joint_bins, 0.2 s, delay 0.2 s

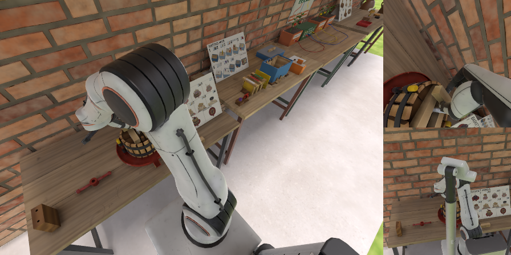R joints -17 16 117 -82 42 53, 635 28 227, -1 -49 -87, 100 -1 0, 11, tips 22 43 176, 22 88 178, 10 64 89, -14 60 80, -31 59 72. Torso joints 581. Base. Camera 2 110 862, 50 -39 -77, -62 -79 0

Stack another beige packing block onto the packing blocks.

128 129 128 127 128 129 0 128 128 128 128 128 128 128 128 128 128 128 128 128 128 128 128 128 128 128
